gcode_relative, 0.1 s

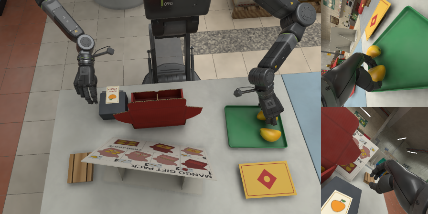R 417 -380 162, 57 0 -82, 82 0 57, 13, tips 15 33 124, 24 61 126, 6 61 125, -10 41 66, -21 39 60. L 504 366 37, -6 37 -93, -99 -17 0, 47, tips 15 -14 124, 24 -74 125, 6 -79 125, -10 -40 63, -21 -39 57. Base. Camera 799 -111 894, -40 0 -92, 8 100 -3

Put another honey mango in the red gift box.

T1 G91 G1 X0.0 Y0.0 Z0.0 A0.0 B0.0 C0.0 S12.9
T2 G91 G1 X0.0 Y-0.6 Z4.8 A0.0 B0.0 C0.0 S30.6
T2 M100 (thumb) 0.2 -1.2 -0.1
T2 M100 (index) -0.1 1.6 0.0
T2 M100 (middle) 0.2 1.9 -0.6
T2 M100 (ring) 0.0 0.0 -1.3
